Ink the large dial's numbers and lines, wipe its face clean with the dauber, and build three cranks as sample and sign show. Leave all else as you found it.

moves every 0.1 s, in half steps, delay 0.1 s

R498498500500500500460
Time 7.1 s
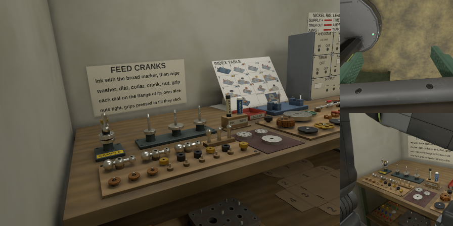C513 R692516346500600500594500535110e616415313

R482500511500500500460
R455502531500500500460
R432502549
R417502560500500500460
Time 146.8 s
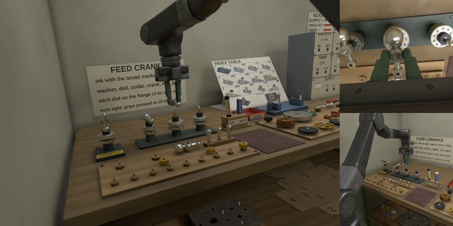C513 R498533436500600500593500537023e541446358

R502520498
R502528498
R502530498
R502532498
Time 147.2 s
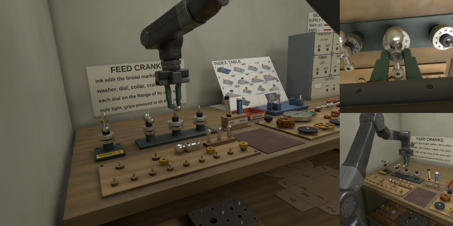C513 R498537436500600500593500537023e540448359

R504528497
R502516500500500500500
hold
hold
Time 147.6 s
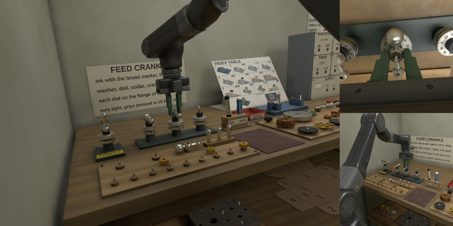C513 R499543436500600500593500537023e539449360

R502498500500500500511
hold
hold
hold
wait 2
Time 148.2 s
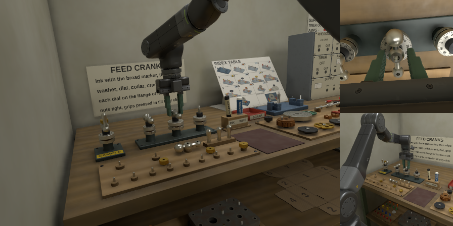C513 R498543436500600500593500537034e539450361

R502488498
R502468498
R503456495500492500500
R504462491500476500503
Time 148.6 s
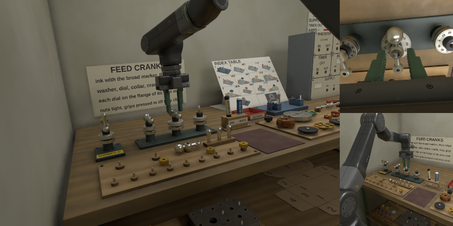C513 R498539436500600500593500538034e539449360

R505476483500466500500
R505490473500462500500
R508496466500462500500
R510500464500462500500
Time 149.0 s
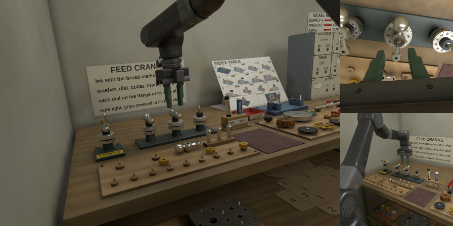C513 R499535432500600500580500560037e541445357

R510500464500462500500
R508502464500462500500
R510504464500462500500
R510506464500462500500
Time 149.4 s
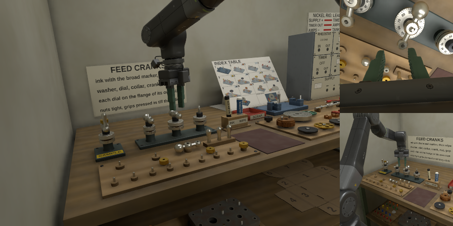C513 R501536424500600500560499580037e543440352

R508506464500464500500
R508508464498464500500
R508512466498462500500
R510514466500462500500
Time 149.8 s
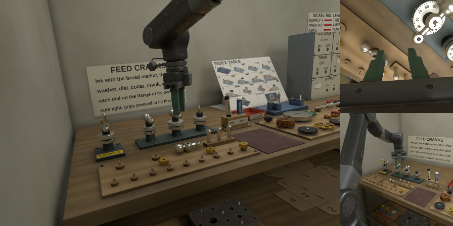C513 R502538417500600500535500594037e544436347

R508516468500462500500
R508516468500462500500
R508516468500464500500
R508518468500464500500
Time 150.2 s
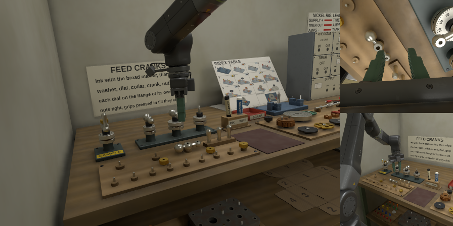C513 R504542410500600500507500600037e545434344

R509518470500462500500
R507518470500462502500
R507518470500464500500
R509518470500464500500
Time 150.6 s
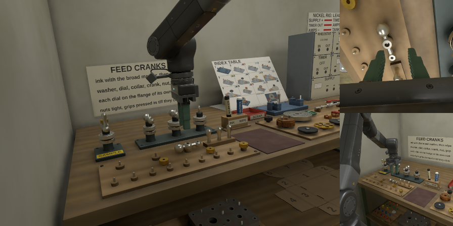C513 R505546404500600500479500598037e546432341

R506512477500472500500
R504504487
hold
hold
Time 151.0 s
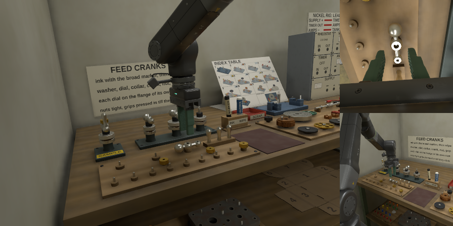C513 R506549400500600500463500593037e545431340

hold
R504524499
R506548499
R504556499
R502546498
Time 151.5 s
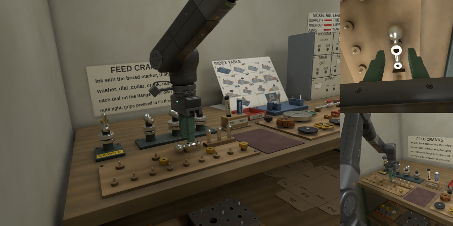C513 R506555400500600500464500593037e543434342

R502528498
hold
R504500499
R502498500500500500479
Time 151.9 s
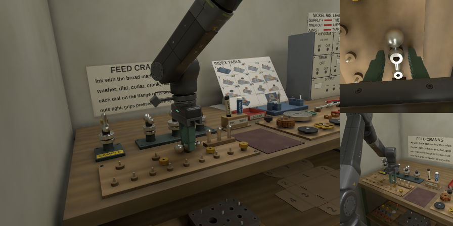C513 R506561400500600500464500593037e541437344

hold
R502498498
hold
hold
